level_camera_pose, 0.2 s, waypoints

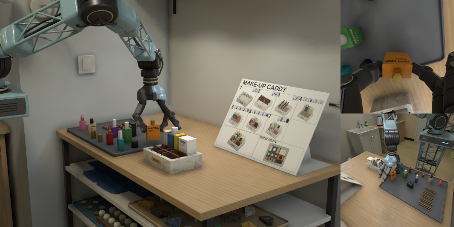R -75 466 1786, 3 100 1, 97 -3 25, 48, tips 0 -37 176, 30 105 172, 0 34 178, -30 100 174. Camera 544, 0 22 97, 100 1 0
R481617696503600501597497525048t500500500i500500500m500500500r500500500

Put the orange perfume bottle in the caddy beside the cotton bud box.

R484597691503600501599497512033t500513497i500503498m500482495r500496502
